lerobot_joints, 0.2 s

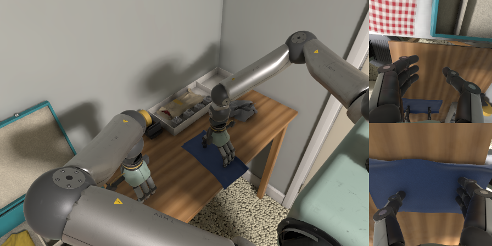R joints 100 27 -125 96 -59 6 -24, 533 -175 22, -1 -1 -100, -100 -1 1, 109, tips 0 -64 145, 23 63 147, 0 63 147, -23 63 147. L joints 113 32 -123 101 -65 11 -22, 560 194 134, 7 0 -100, 100 2 7, 49, tips 0 34 145, 23 -33 147, 0 -32 147, -23 -33 147. Torso joints 704. Base. Camera 96 406 886, 53 -49 -69, -70 -72 -3
{"right_j1.pos": 100.0, "right_j2.pos": 27.4, "right_j3.pos": -125.4, "right_j4.pos": 95.8, "right_j5.pos": -58.9, "right_j6.pos": 5.9, "right_j7.pos": -23.6, "right_grip.pos": 87, "right_thumb_x.pos": 0.0, "right_thumb_y.pos": -63.6, "right_thumb_z.pos": 145.3, "right_index_x.pos": 23.0, "right_index_y.pos": 63.2, "right_index_z.pos": 146.8, "right_middle_x.pos": 0.0, "right_middle_y.pos": 63.2, "right_middle_z.pos": 146.7, "right_ring_x.pos": -23.0, "right_ring_y.pos": 63.0, "right_ring_z.pos": 146.8, "left_j1.pos": 113.1, "left_j2.pos": 32.1, "left_j3.pos": -123.2, "left_j4.pos": 100.9, "left_j5.pos": -64.7, "left_j6.pos": 11.1, "left_j7.pos": -22.1, "left_grip.pos": 39, "left_thumb_x.pos": 0.0, "left_thumb_y.pos": 34.1, "left_thumb_z.pos": 145.0, "left_index_x.pos": 23.0, "left_index_y.pos": -32.5, "left_index_z.pos": 146.7, "left_middle_x.pos": 0.0, "left_middle_y.pos": -32.4, "left_middle_z.pos": 146.8, "left_ring_x.pos": -23.0, "left_ring_y.pos": -32.6, "left_ring_z.pos": 146.6, "t1.pos": 704.4, "forward.pos": 0.0, "left.pos": 0.0, "turn_left.pos": 0.0}

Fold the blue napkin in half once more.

{"right_j1.pos": 101.1, "right_j2.pos": 27.9, "right_j3.pos": -124.9, "right_j4.pos": 97.2, "right_j5.pos": -59.7, "right_j6.pos": 5.9, "right_j7.pos": -23.0, "right_grip.pos": 76, "right_thumb_x.pos": 0.0, "right_thumb_y.pos": -53.6, "right_thumb_z.pos": 147.2, "right_index_x.pos": 23.0, "right_index_y.pos": 58.2, "right_index_z.pos": 147.8, "right_middle_x.pos": 0.0, "right_middle_y.pos": 57.2, "right_middle_z.pos": 147.7, "right_ring_x.pos": -23.0, "right_ring_y.pos": 58.0, "right_ring_z.pos": 147.8, "left_j1.pos": 113.1, "left_j2.pos": 32.1, "left_j3.pos": -123.2, "left_j4.pos": 101.0, "left_j5.pos": -64.7, "left_j6.pos": 11.1, "left_j7.pos": -22.1, "left_grip.pos": 39, "left_thumb_x.pos": 0.0, "left_thumb_y.pos": 35.2, "left_thumb_z.pos": 145.1, "left_index_x.pos": 23.0, "left_index_y.pos": -32.8, "left_index_z.pos": 146.7, "left_middle_x.pos": 0.0, "left_middle_y.pos": -32.7, "left_middle_z.pos": 146.8, "left_ring_x.pos": -23.0, "left_ring_y.pos": -32.9, "left_ring_z.pos": 146.6, "t1.pos": 704.4, "forward.pos": -0.1, "left.pos": 0.0, "turn_left.pos": 0.0}
